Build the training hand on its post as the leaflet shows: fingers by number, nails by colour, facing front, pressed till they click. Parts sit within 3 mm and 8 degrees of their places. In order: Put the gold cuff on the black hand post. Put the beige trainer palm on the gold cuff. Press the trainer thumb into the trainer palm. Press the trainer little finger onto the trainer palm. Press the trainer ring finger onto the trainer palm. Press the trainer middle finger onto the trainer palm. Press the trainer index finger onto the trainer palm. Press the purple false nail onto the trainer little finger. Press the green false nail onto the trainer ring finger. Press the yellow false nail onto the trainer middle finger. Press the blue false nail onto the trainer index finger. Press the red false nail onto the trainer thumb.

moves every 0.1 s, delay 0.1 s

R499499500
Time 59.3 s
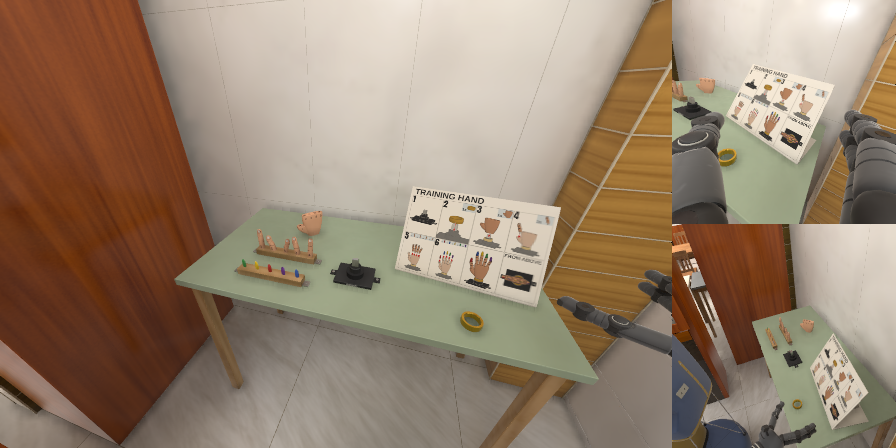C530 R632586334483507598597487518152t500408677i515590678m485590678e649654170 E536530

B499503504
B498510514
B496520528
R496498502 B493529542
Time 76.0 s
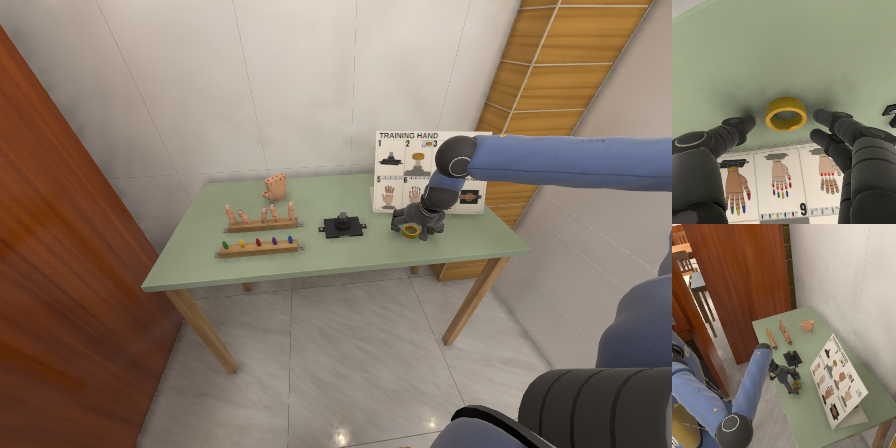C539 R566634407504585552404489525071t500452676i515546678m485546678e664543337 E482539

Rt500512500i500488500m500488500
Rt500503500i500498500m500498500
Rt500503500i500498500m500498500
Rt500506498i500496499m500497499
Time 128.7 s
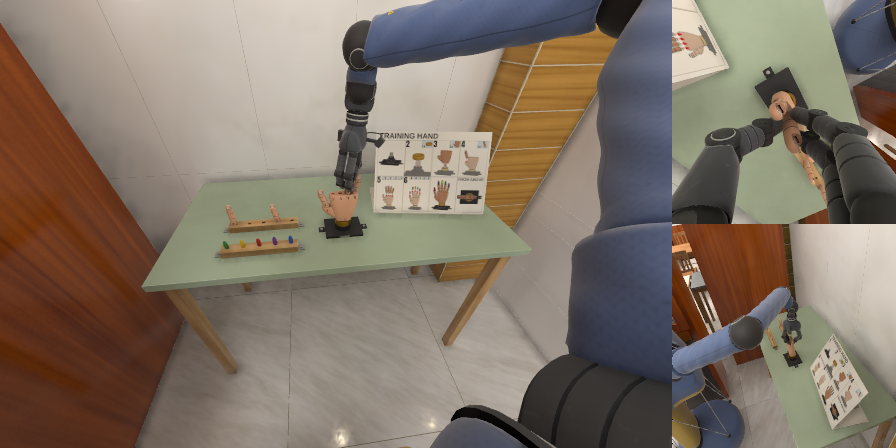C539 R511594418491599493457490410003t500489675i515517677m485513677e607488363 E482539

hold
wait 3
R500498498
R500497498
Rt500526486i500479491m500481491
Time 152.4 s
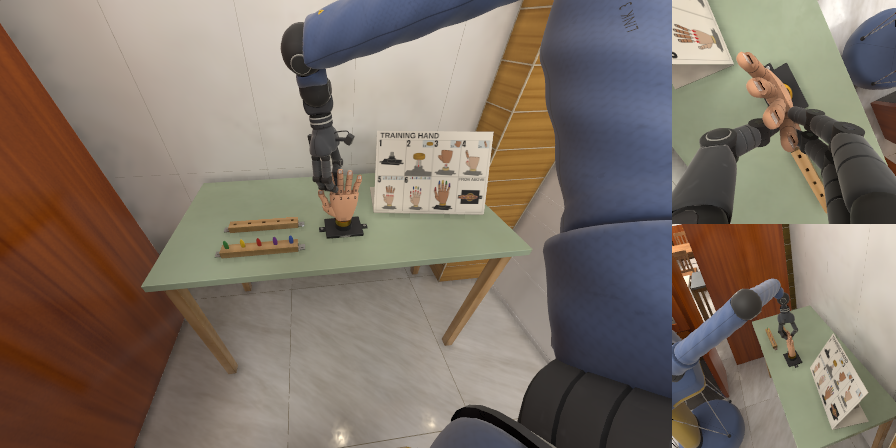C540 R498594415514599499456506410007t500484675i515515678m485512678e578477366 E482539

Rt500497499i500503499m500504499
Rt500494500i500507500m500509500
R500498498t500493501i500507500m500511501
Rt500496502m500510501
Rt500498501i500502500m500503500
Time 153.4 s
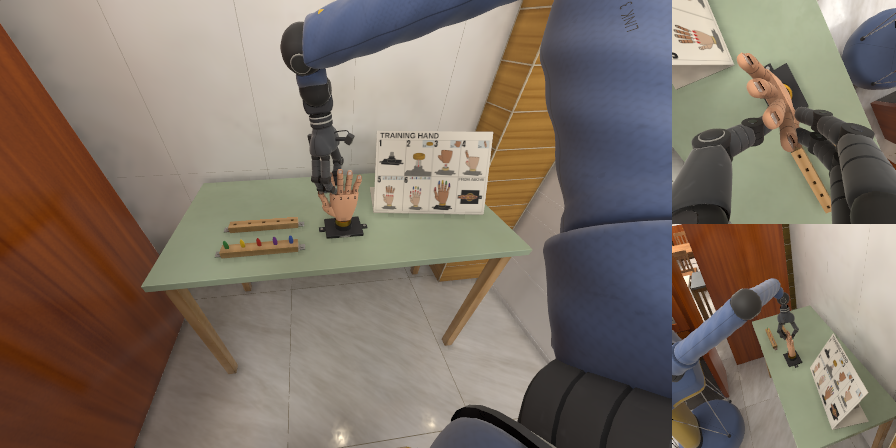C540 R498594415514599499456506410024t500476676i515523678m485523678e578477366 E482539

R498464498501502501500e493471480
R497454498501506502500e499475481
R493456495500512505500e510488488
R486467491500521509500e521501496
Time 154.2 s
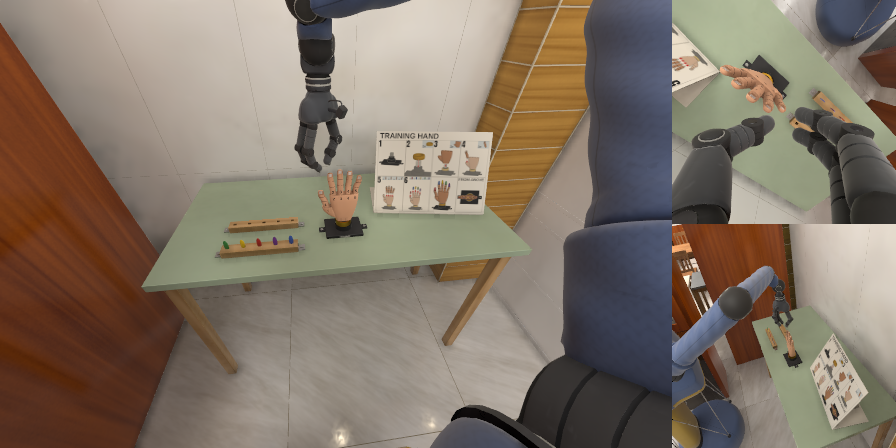C539 R489574409497600500425497434024t500476676i515523678m485523678e587471359 E482539

R472527481496528514500e528540517
R473527480495528514500e528541516
R473527481494528514500e525543516
R472528481492527514500e523544516
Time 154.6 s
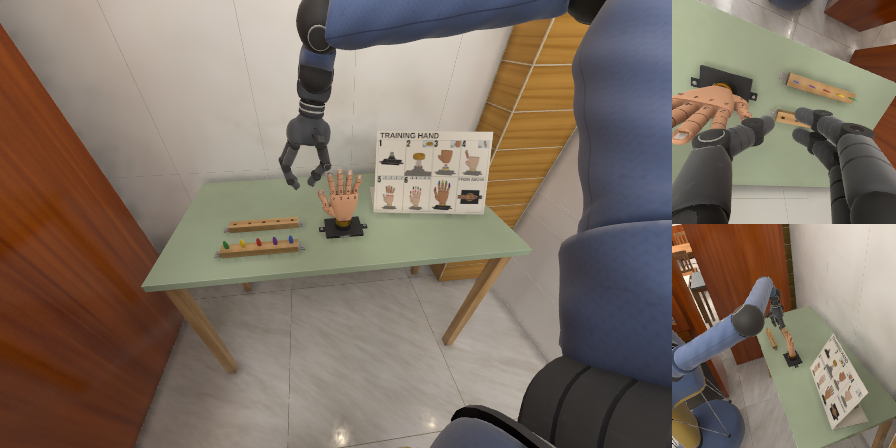C539 R477585402479598500406479471024t500476676i515523678m485523678e596485366 E482539

R472528481490526514500e521545515
R473528481490526515500e519546513
R474530482489526514500e519546512
R475531483487525514500e517547511
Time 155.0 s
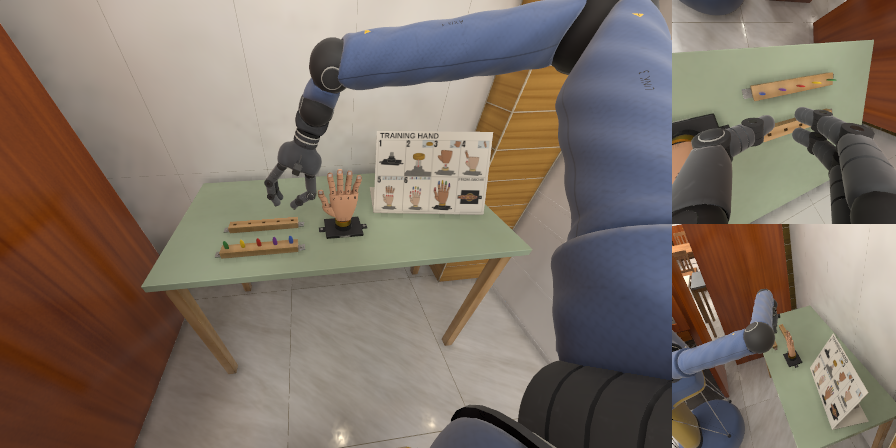C540 R464597394460592500409461513024t500476676i515523678m485523678e603502372 E482539

R478533484486524514500e517550510
R482535486486523514500e521551507
R487534490488519512500e519553506
R494530494491513509500
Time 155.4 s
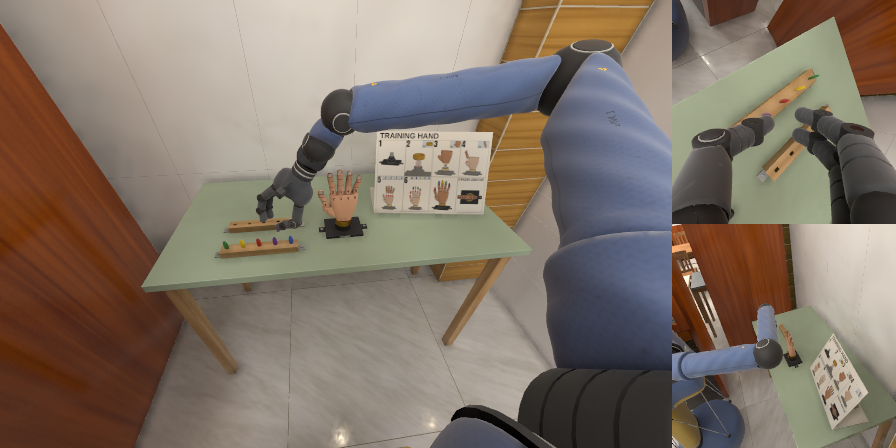C539 R454611388444583500430452552024t500476676i515523678m485523678e608521376 E482539

R497521496495507505500
hold
R499501498
hold
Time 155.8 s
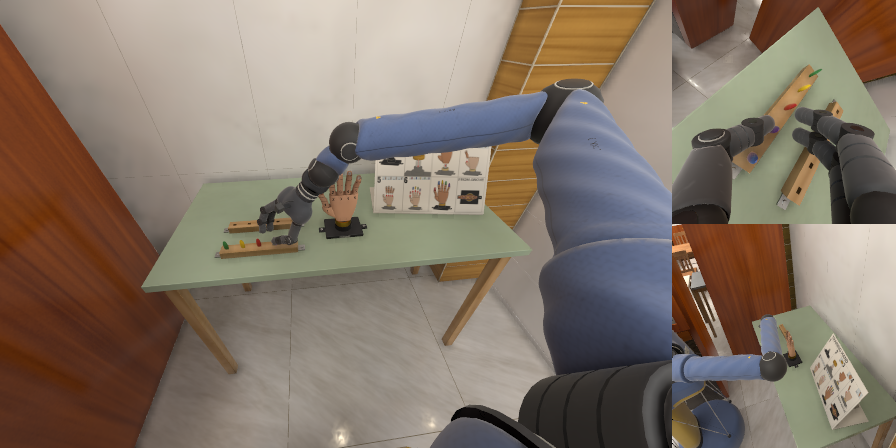C540 R452621387437578500441452565024t500476676i515523678m485523678e611533377 E482539

hold
R501507498t500504500i500496500m500496500
R501514498499499501500
R501510498t500504500i500496500m500496500
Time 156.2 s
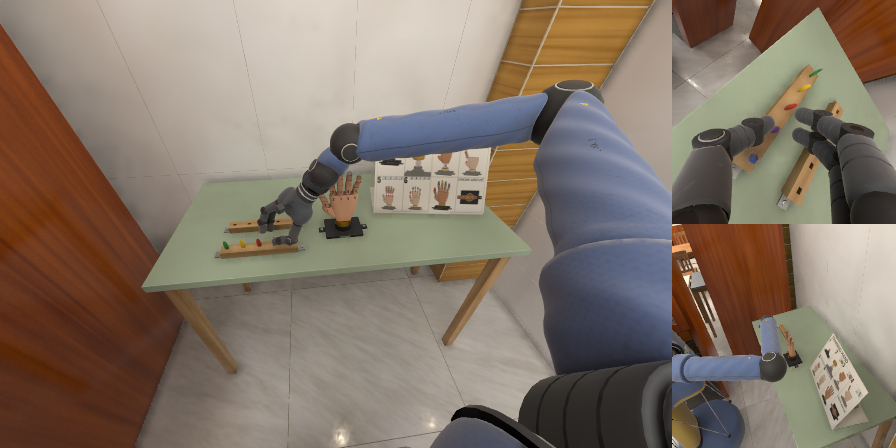C539 R453622387437578500441452565023t500477676i515523678m485522678e612534378 E482539

Rt500504500i500496500m500496500
Rt500504500i500496500m500496500
R499499498t500504500i500496500m500496500
Rt500504500i500496500m500496500
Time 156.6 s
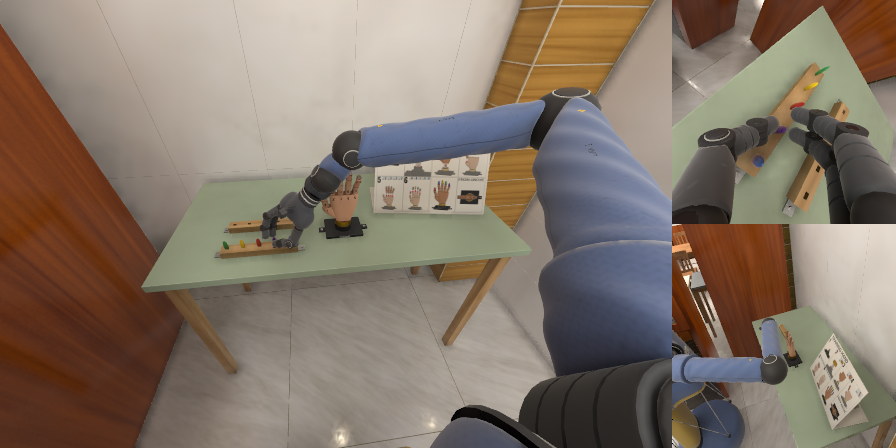C540 R453625387436577499441452565012t500482676i515517678m485517678e613536378 E482539

Rt500504500i500496500m500496500
Rt500504500i500496500m500496500
Rt500504500i500496500m500495500
Rt500504500i500496500m500495500
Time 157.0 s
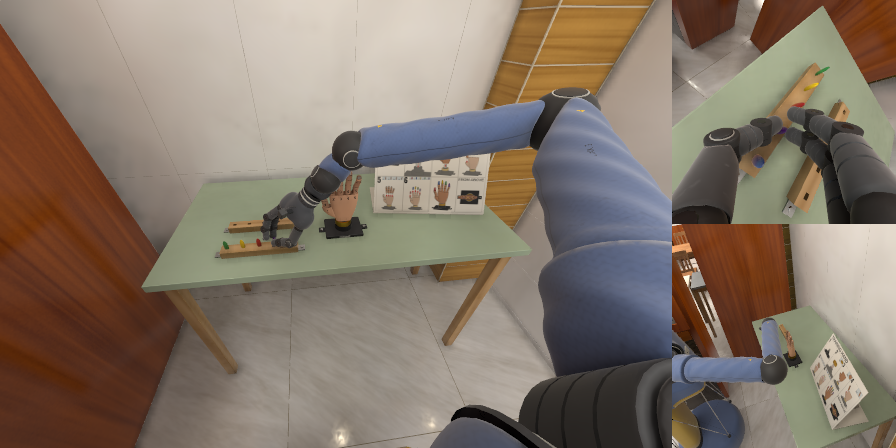C540 R453625386436577499441452565002t500487676i515513678m485512678e613537378 E482539

Ri500496500m500496500
Rt500503499i500497499m500497499
Rt500514493i500490495m500488494
Rt500524486i500482491m500480490
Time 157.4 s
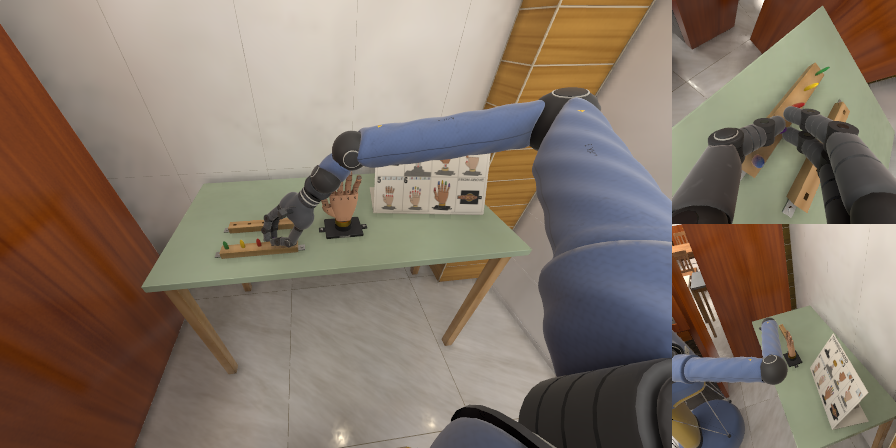C539 R453625386436577499441452565000t500490676i515508678m485509678e613537378 E482539

Rt500526484i500481490m500478488
Rm500477488
Rt500524486
R500497499t500523486
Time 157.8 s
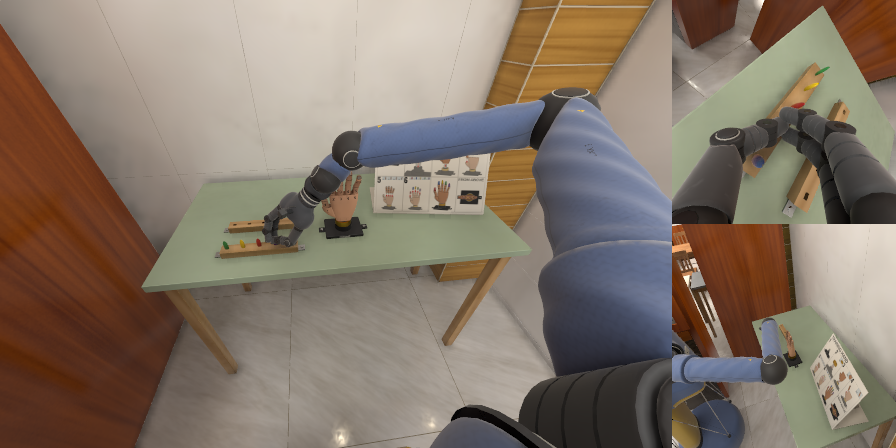C540 R453625386436577499441452565000t500495674i515503675m485507677e613537378 E482539

R502486500501500500500
R506474501
R515465504502499500500e517484488
R525462508503499499500e526482483
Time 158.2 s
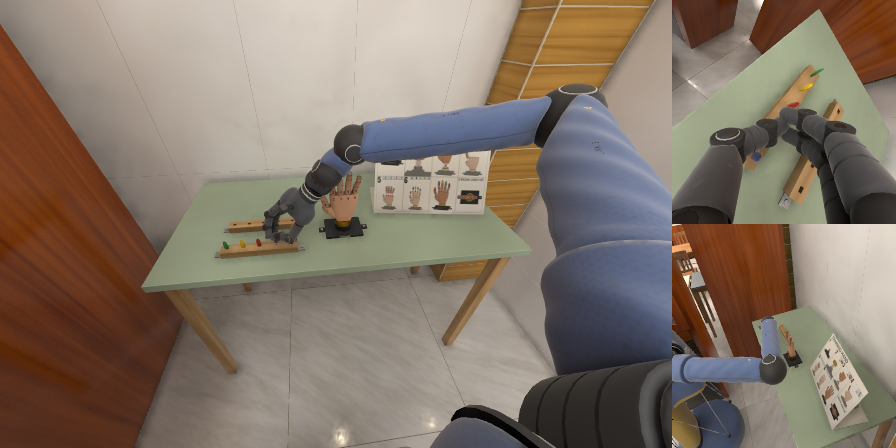C540 R454620387436577500441451564000t500495674i515503675m485507677e615534376 E482539

R534463511503499499500e534485478
R538466513502499500500e536492476
R539467513502499500500e536494475
R539468513503498499500e534494475
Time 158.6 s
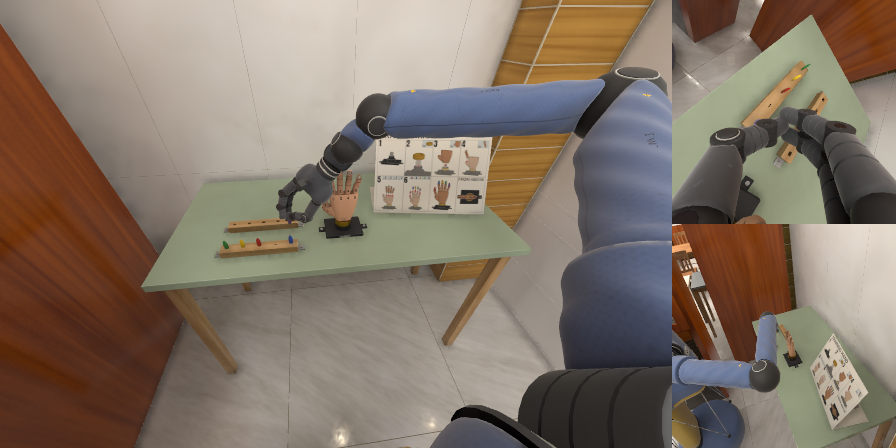C539 R468604392436577502440449561000t500495674i515503675m485507677e628527368 E482539

R540469513503498499500e532497475
R540468513503499499500e530497475
R540468514503499500500e529497474
R539468514503499500500
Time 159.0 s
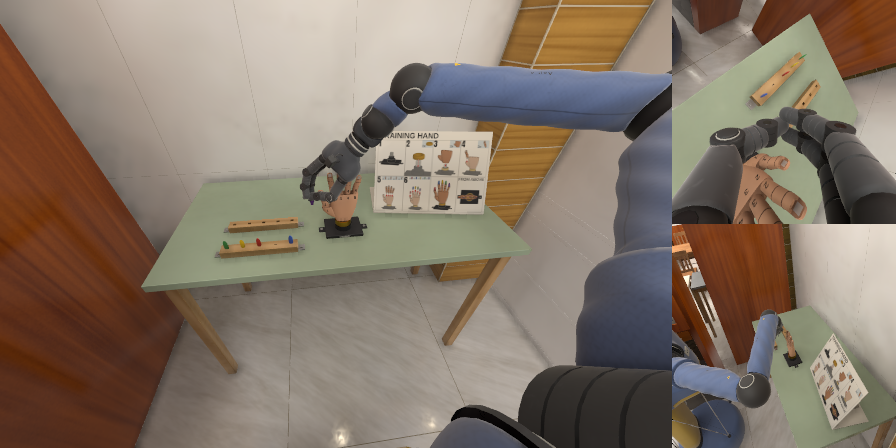C539 R485591398436577504439446558000t500495674i515503675m485507677e642525356 E482539

R539468514502499499500
R540468513502499499500
R541469514503499499500
R541474514503499499500e519501479
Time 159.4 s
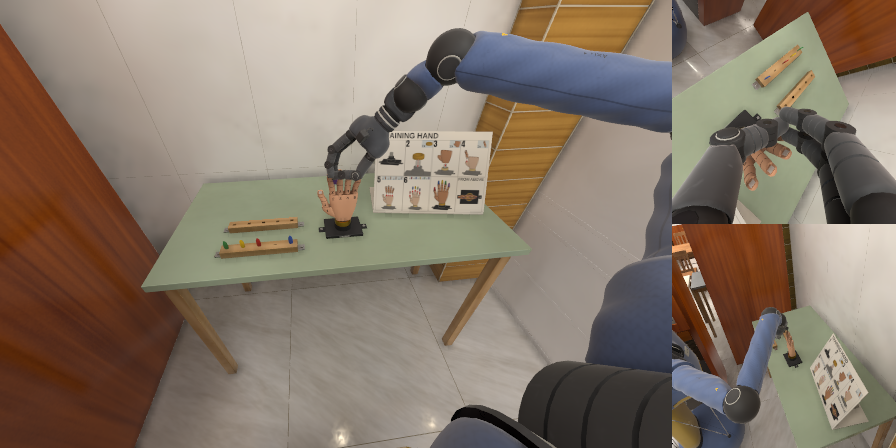C539 R503577404436576506438443555000t500495674i515503675m485507677e653525346 E482539

R535489514503499499500e516504483
R528505512502499499500e513509488
R516517509501499499500e508511494
R505519504t500523487m500476488e504509498
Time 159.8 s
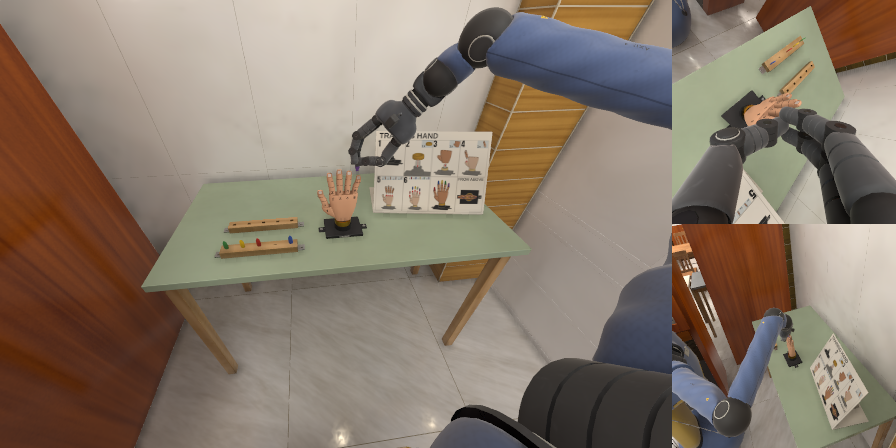C539 R518573410436576508437441551000t500495674i515503675m485507677e660527339 E482539

R499512500
R499503499
hold
hold
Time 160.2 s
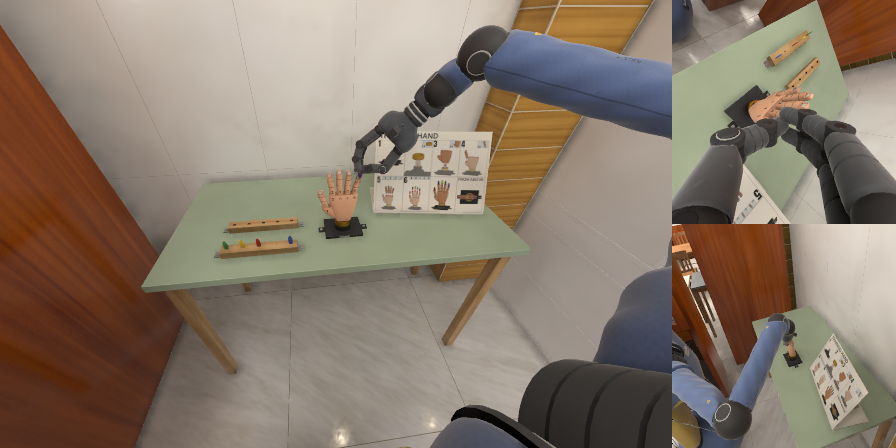C539 R520578411436576508437442551000t500495674i515503675m485507677e660529339 E482539

hold
R498499500
R496500502
R496501502500500501500
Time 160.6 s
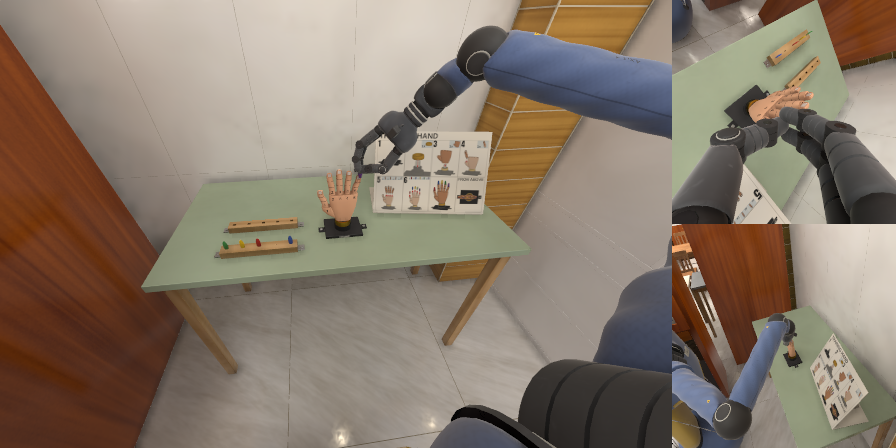C539 R519579412436576508437442551000t500495674i515503675m485507677e660529339 E482539

R498501501
R499500499
R499500499m500476487
R499502499
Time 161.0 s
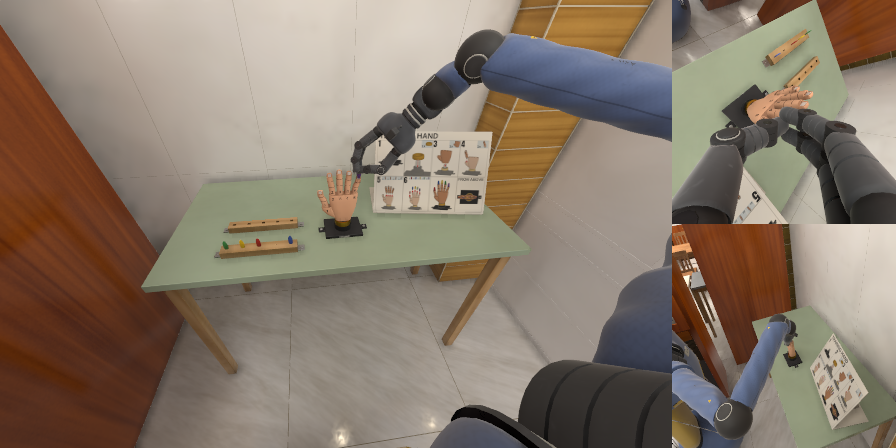C539 R519580413435576508437441551000t500495674i515503675m485507677e660529340 E482539

R499503499
R499504499
R500504499
R500504499
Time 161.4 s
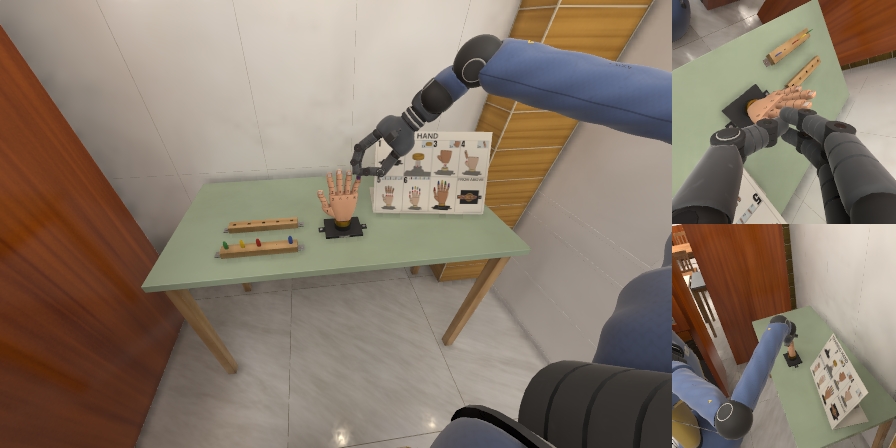C539 R519582413435576508437441551000t500495674i515503675m485507677e660530340 E482539

R499505499
R499506499
R499508499t500522487i500483491m500475486
R499510499
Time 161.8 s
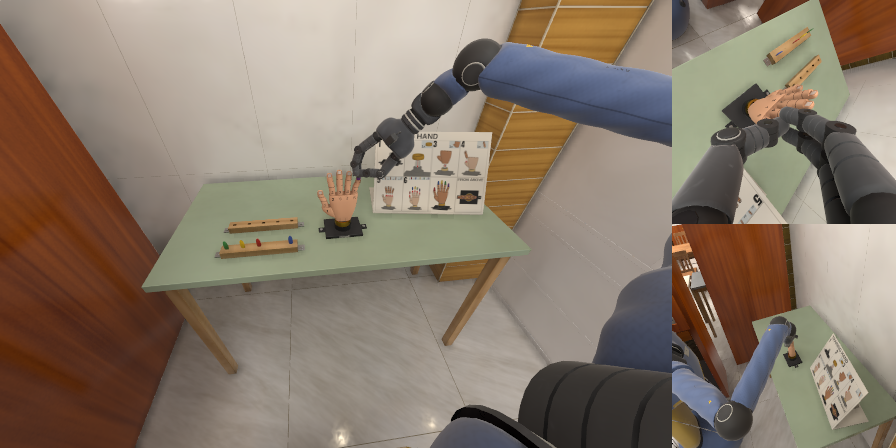C539 R519583413435576509437441551000t500496674i515503675m485507677e660531340 E482539

R499511499t500523485m500477488
R499498500
hold
R498499499
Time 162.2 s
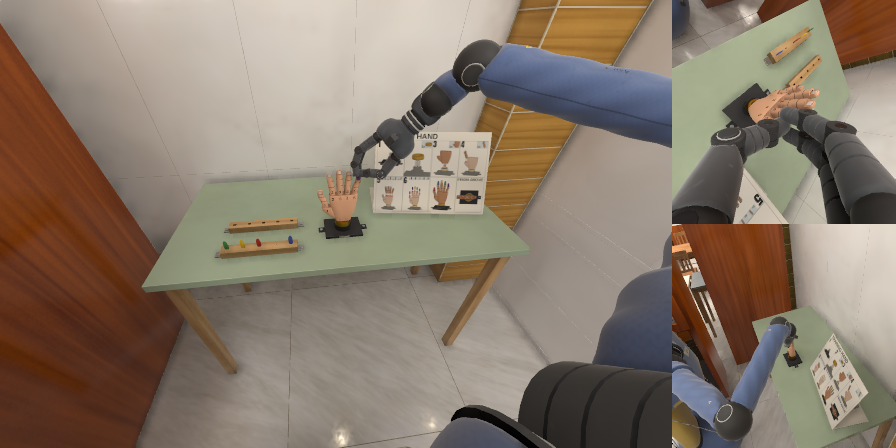C539 R519583413435576508437441551000t500497673i515504675m485508677e660531340 E482539

hold
hold
hold
R499497499
R499496499
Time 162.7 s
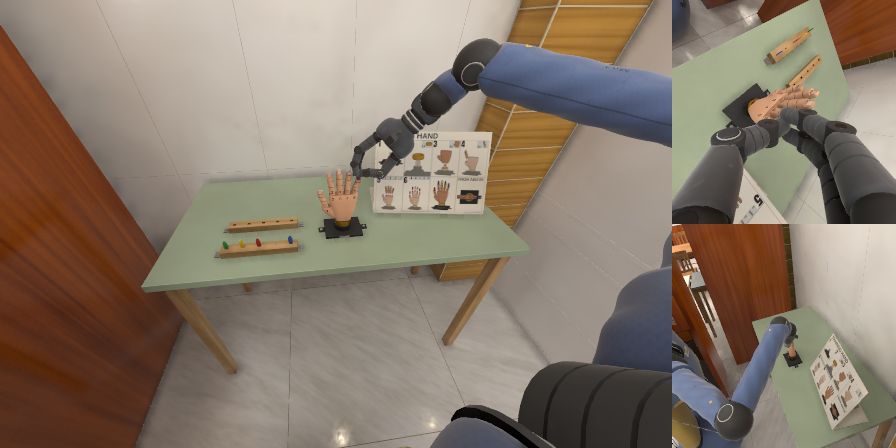C539 R519583413435576508437441551000t500497673i515504675m485508677e660531340 E482539

R499496498
R499496498
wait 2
Rt500512494i500491496m500488495
R499497498t500501500i500500501m500500501
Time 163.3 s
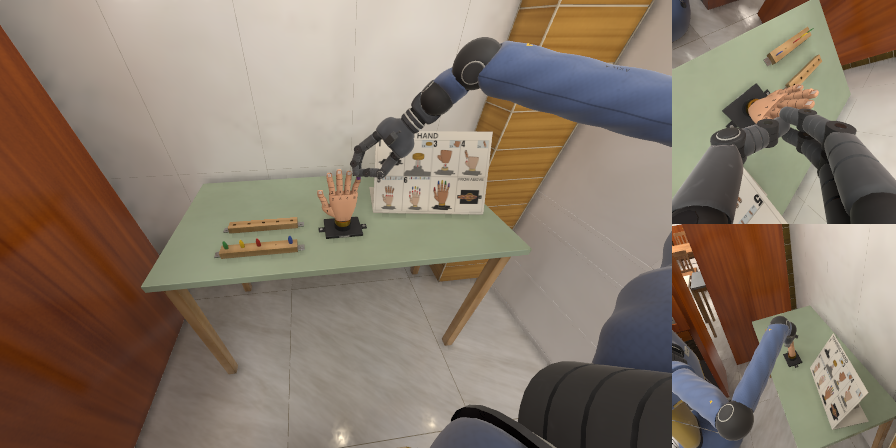C540 R519583413435576508437441551000t500496673i515504675m485507677e660531340 E482539

Rt500499500i500502500m500502500
R499496499t500498499i500503499m500503499
R498485498t500497499i500504499m500504499
R494475497499500499500t500492500i500508501m500508499
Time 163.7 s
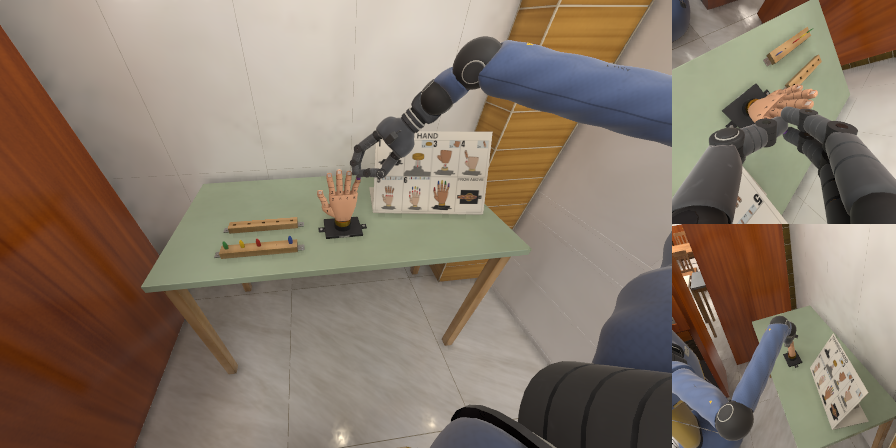C539 R518582413435576508437441551000t500493674i515505675m485510678e660531340 E482539

R478479492t500491502i500509502e487486511
R461491488498501499500t500492502i500508502m500505500e480486518
R452504486498501499500t500495502m500502501e477490522
R451515484498501499500t500497501i500503501e477495523
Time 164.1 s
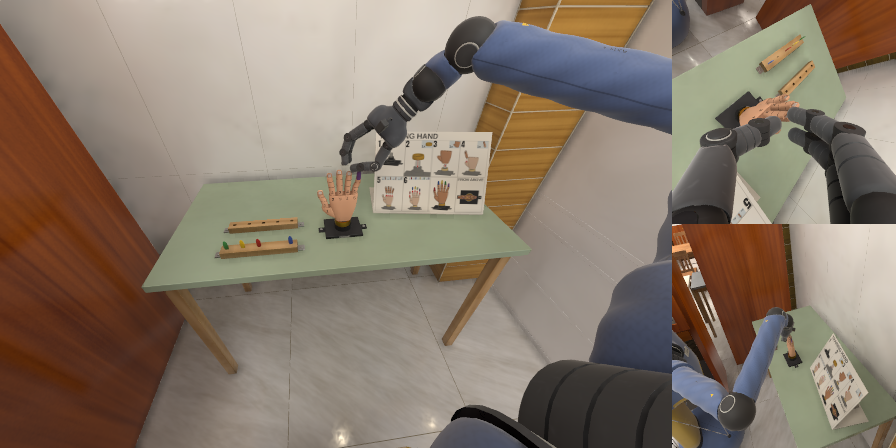C539 R510575410436577507437443552009t500484675i515514677m485517677e654525345 E482539

R453519484498501500500t500498501i500502501e474499524
R453520484498501500500e474500524
R452521484498501500500e471500525
R452521484498501500500t500499500e468500525
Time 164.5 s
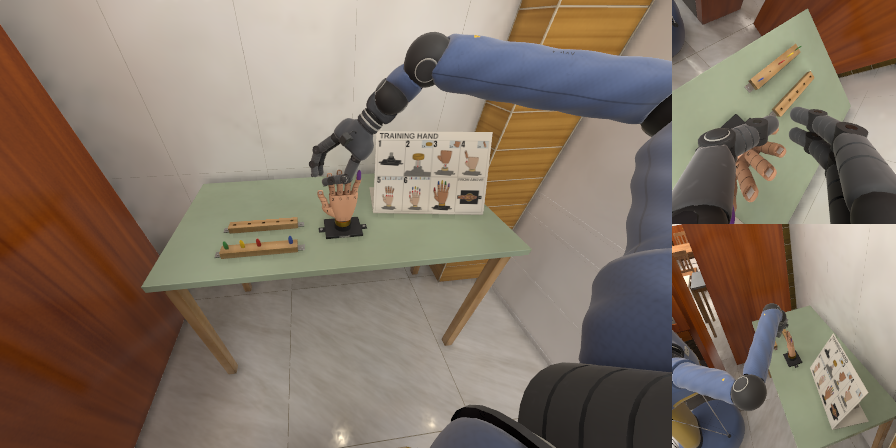C539 R489583404438578505437446555014t500481676i515517678m485518678e642522356 E482539

R452520484498501500500e466501525
R453521484498501500500e464503525
R452521484498501500500e462504525
R453521484498501500500e460506524
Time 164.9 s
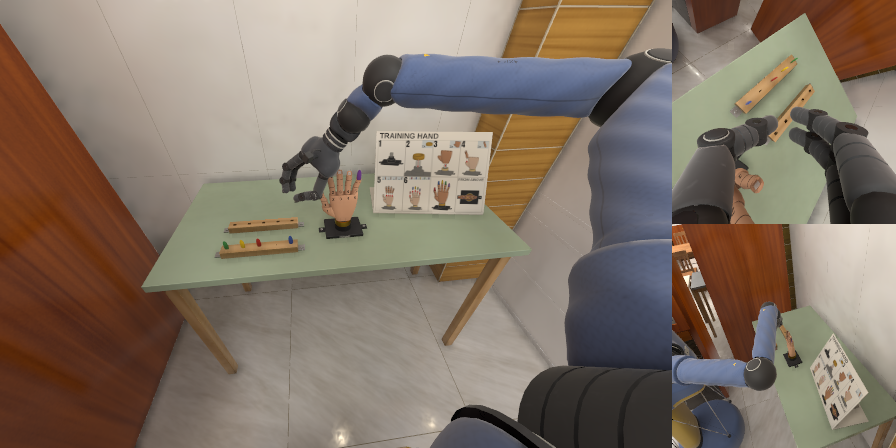C539 R469592398439579503437449558015t500481676i515517678m485518678e626521367 E482539

R453520484498501500500e459505522
R452520484499501500500
R452521485499501499500
R453521485498501499500e454510520
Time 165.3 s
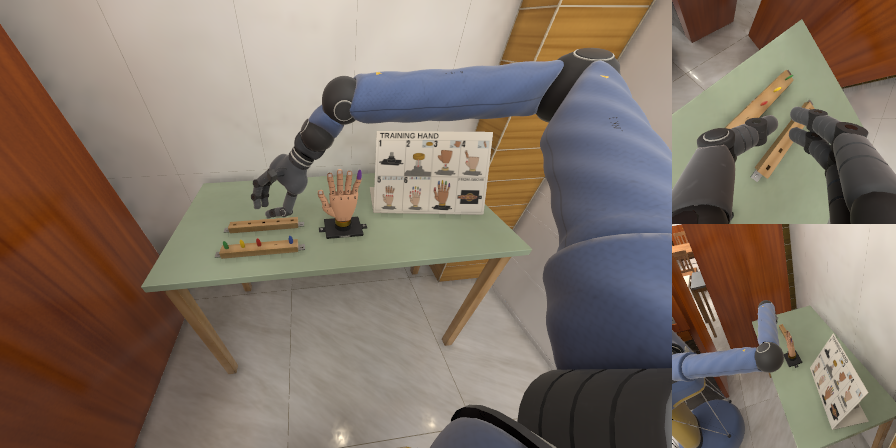C539 R448601391440580502437451560015t500480676i515517678m485518678e606522377 E482539

R453521484498501500500e454509517
R453520485498501500500e454510515
R458521486e457513513
R465521488499501500500e464514510
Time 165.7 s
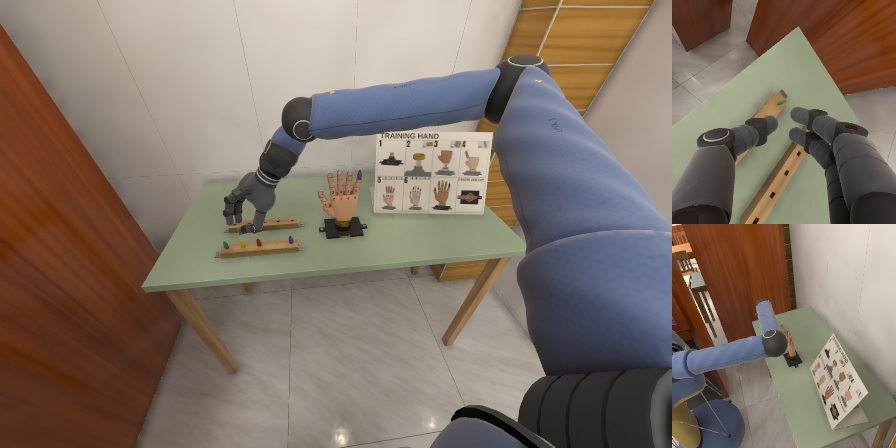C539 R428611385441581500437454563015t500480676i515517678m485518678e585525385 E482539

R475520491e474513507
R485518494
R493509497
hold
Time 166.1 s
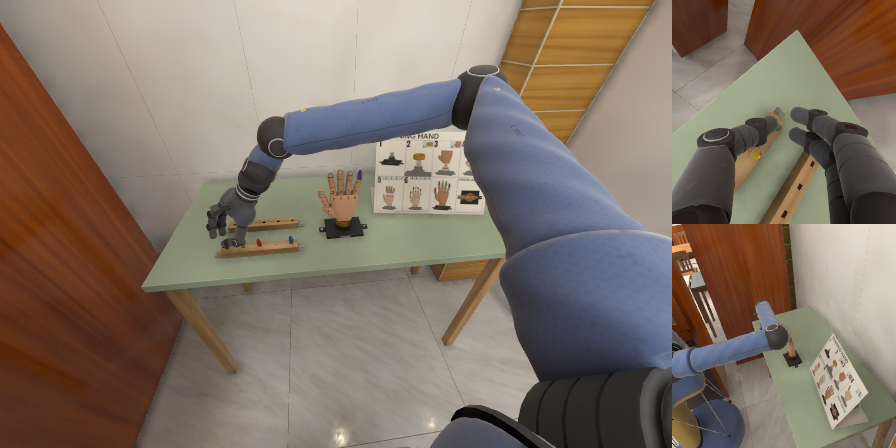C540 R417620382441581499437455564015t500480676i515517678m485518678e572529388 E482539

R500499499500500500500
hold
R499500499t500504500i500496500m500496500
R499506500500501500500t500505500m500495500
R499511501i500495500m500495500
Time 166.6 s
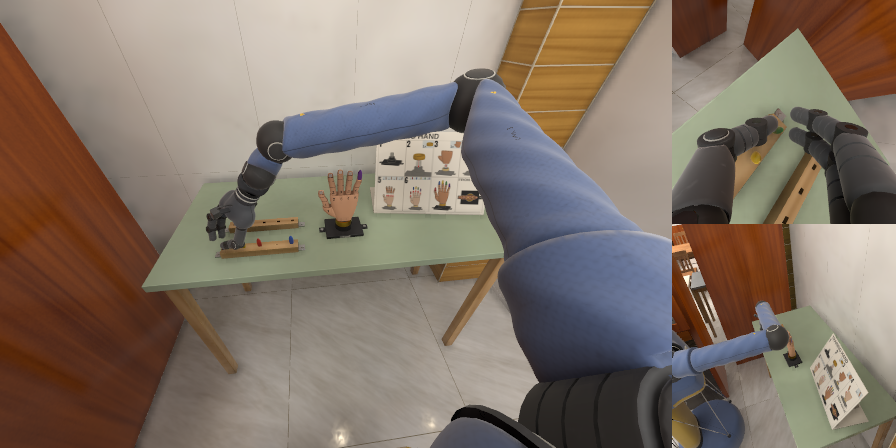C540 R416621382441581499437455564013t500481676i515517678m485517678e572530389 E482539

R500508500t500505500i500495500m500495500
R500502499t500505500i500495500m500495500
Rt500505500i500495500m500495500
Rt500501500i500499500m500499500
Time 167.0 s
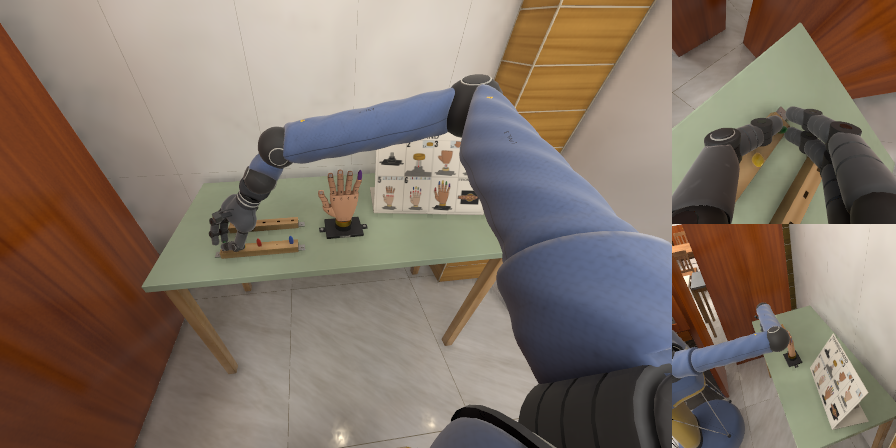C540 R416625382441581499438455564000t500488676i515511678m485511678e572533389 E482539

Rt500508496i500493497m500493497
Rt500519490i500485493m500484492
Rt500528484i500478489m500477488
Rt500525485m500477488
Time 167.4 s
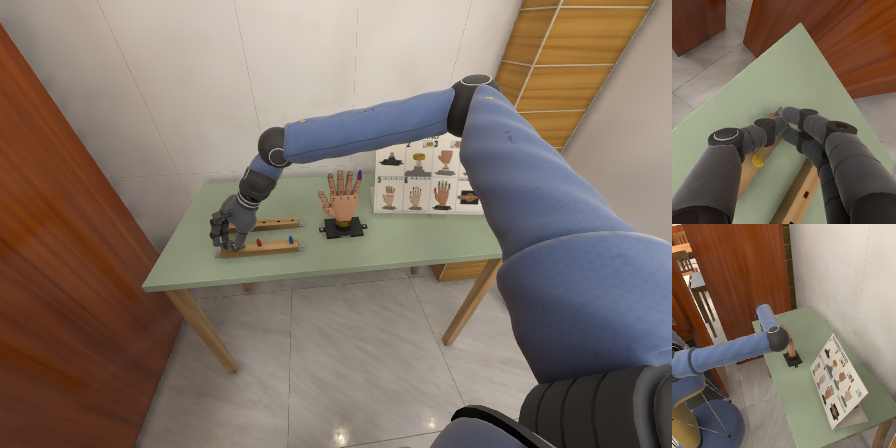C540 R416625382441581499438455564000t500493675i515505676m485508677e572533389 E482539

hold
Rm500477488
Rt500523486
hold
R500497499
R504486500
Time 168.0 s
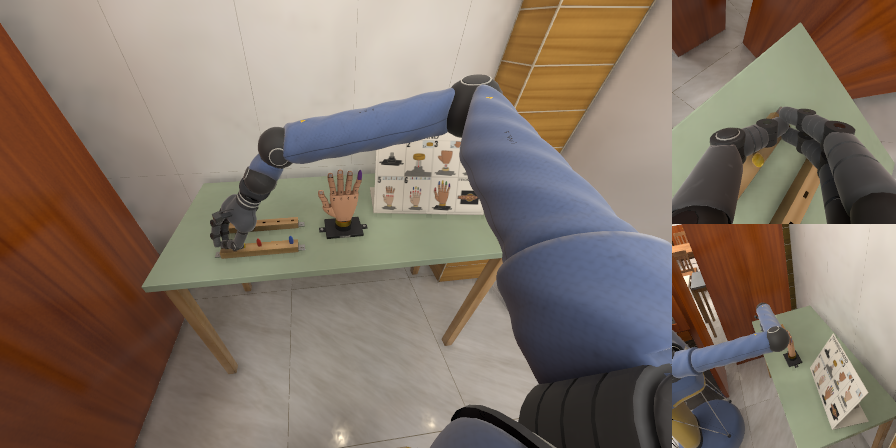C540 R416625382441581499438455564000t500495674i515503675m485507677e572533389 E482539

R510474502501500500500e514487496
R524468506e527481492
R535468509502499500500e538483489
R543471512503498500500e546486486
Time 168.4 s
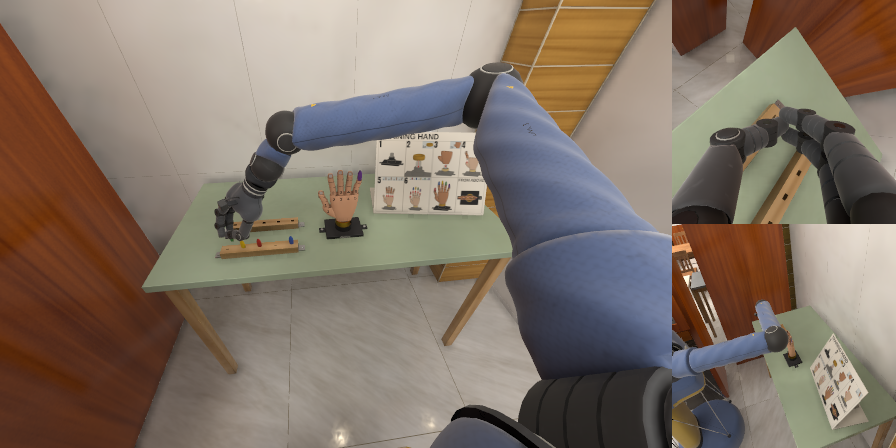C539 R424615384441581501438454564000t500495674i515503675m485507677e578527387 E482539

R546473513
R547474513502499499500
R547475513502499499500e548492481
R546475512502498499500e546493480
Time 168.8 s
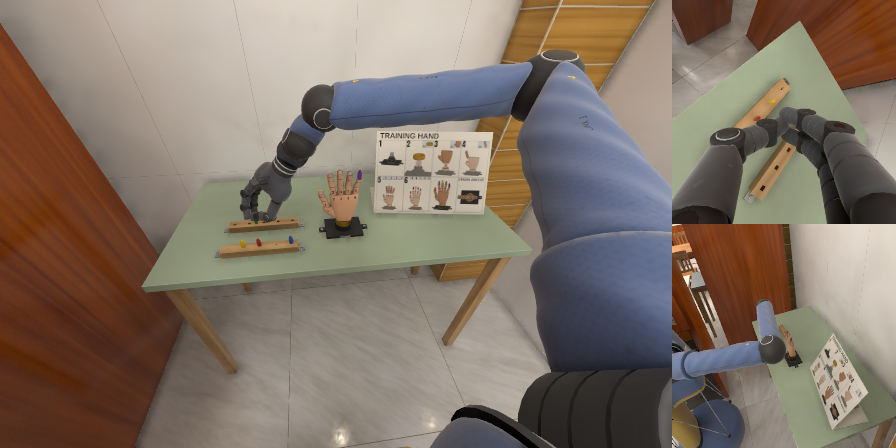C540 R444603390441580503437452561000t500495674i515503675m485507677e599522380 E482539

R546475512503498499500e546494478
R547475512e544496477
R547474512502499499500e543498476
R547475513502499499500e541499475
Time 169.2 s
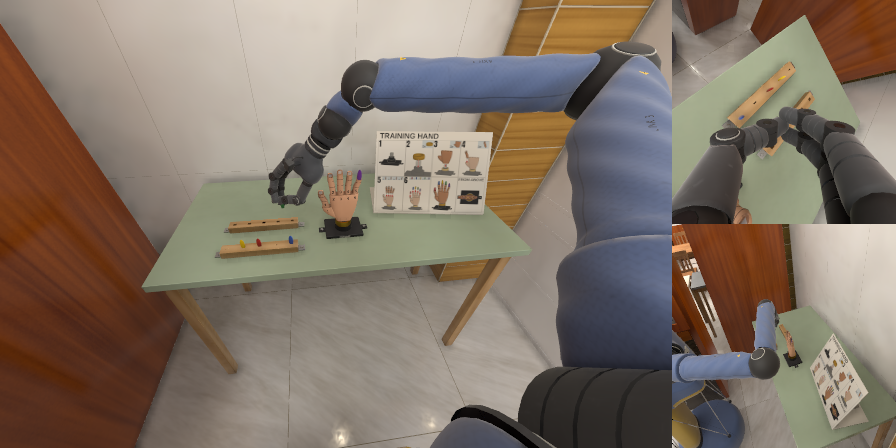C539 R464593395441580504436450558000t500495674i515503675m485507677e618519371 E482539

R546475513502499499500e539501475
R547474513503499499500e537501474
R547474513503498499500e535501474
R547474513502498499500e532503475
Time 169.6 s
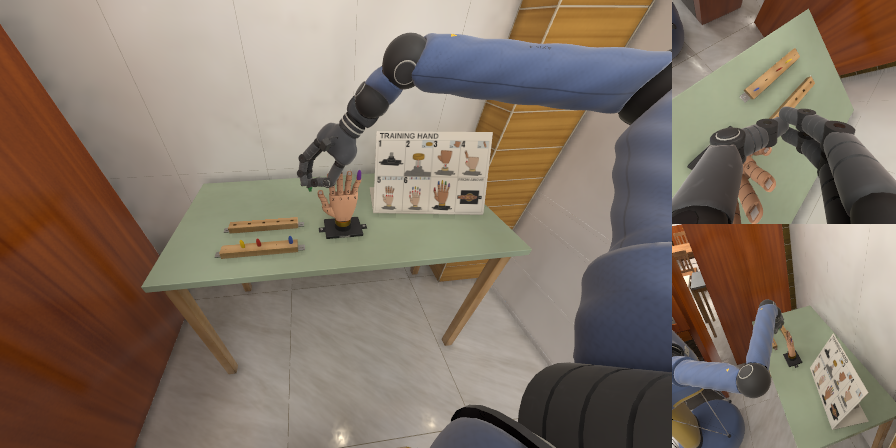C539 R485582401440580507435447555000t500495674i515503675m485507677e635519360 E482539

R546476512502499499500e530504475
R543479512502499499500e526506478
R539484512502499499500e522506481
R529495511e515506487
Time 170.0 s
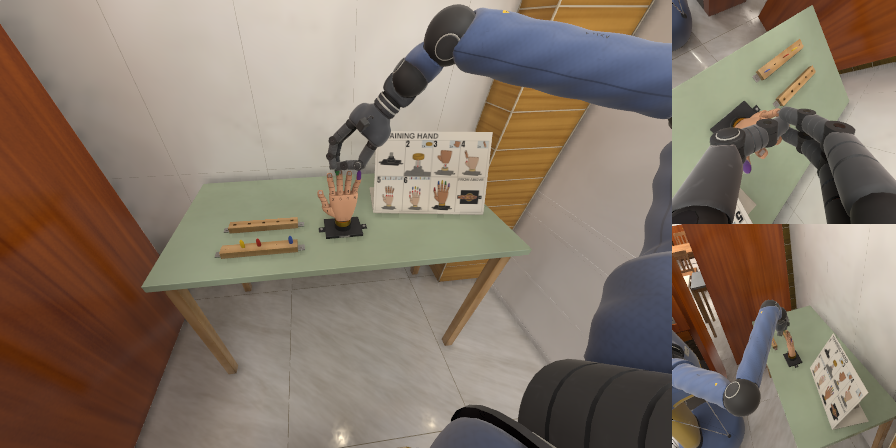C539 R504573407440580508434445552000t500495674i515503675m485507677e648520349 E482539

R518504509t500523487m500476488e511507492
R508505506
R502501501
hold
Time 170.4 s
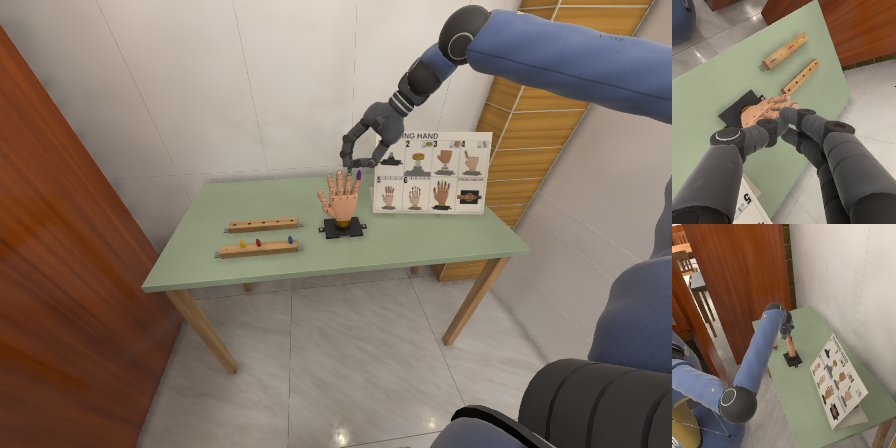C539 R511574411440580508434445551000t500495674i515503675m485507677e653522345 E482539

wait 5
Rm500476487
hold
hold
R498499499
R498501501500500501500
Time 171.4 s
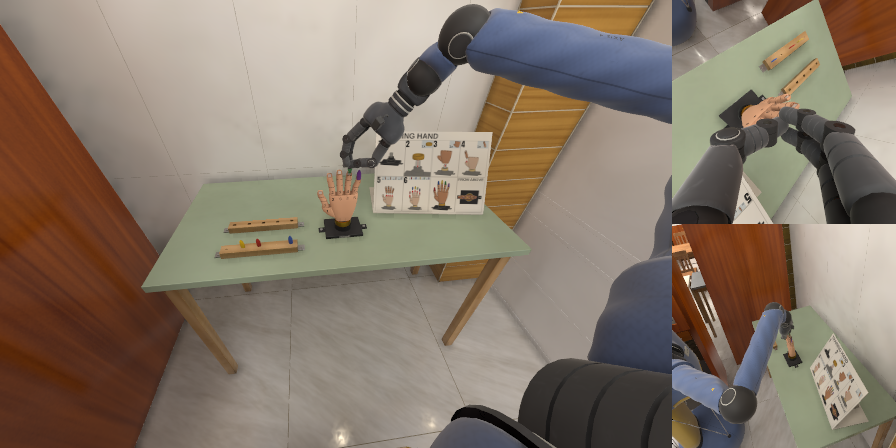C539 R511574410441580508434446551000t500495674i515503675m485507677e653522345 E482539

R499502503
R500502502
R499501500
R499500499
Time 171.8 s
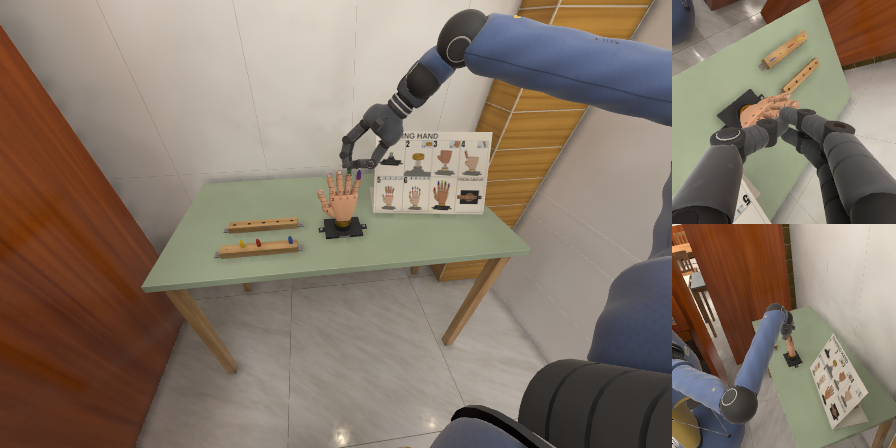C539 R511575412440580508434445551000t500495674i515503675m485507677e652523346 E482539

R499501499
R499503499
R499504499
R499504499
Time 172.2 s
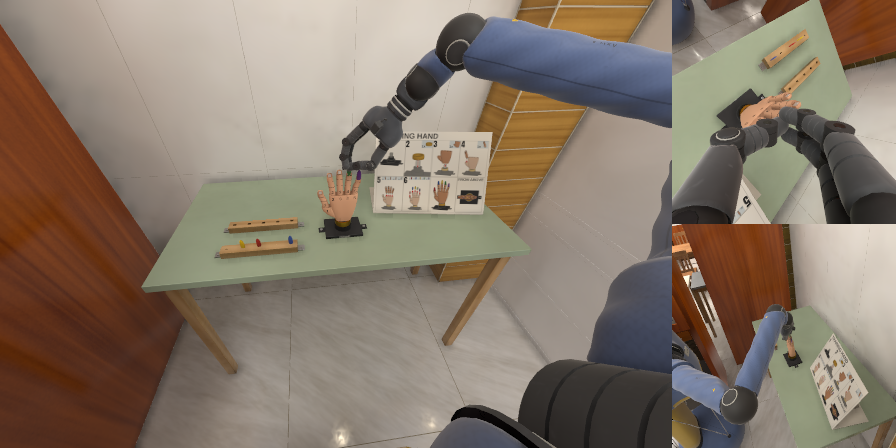C539 R511577412440580508434445552000t500495674i515503675m485507677e652523346 E482539

R499504499
R499504499m500475486
R499505499
R499508499
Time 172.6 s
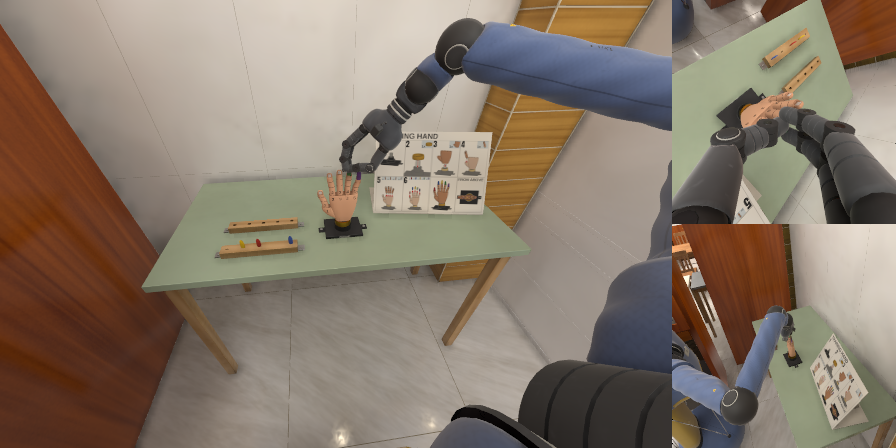C539 R511578412440580508434445551000t500495674i515503676m485507677e653524346 E482539

R499509499t500524485m500477488
R499511499
R499499499
hold
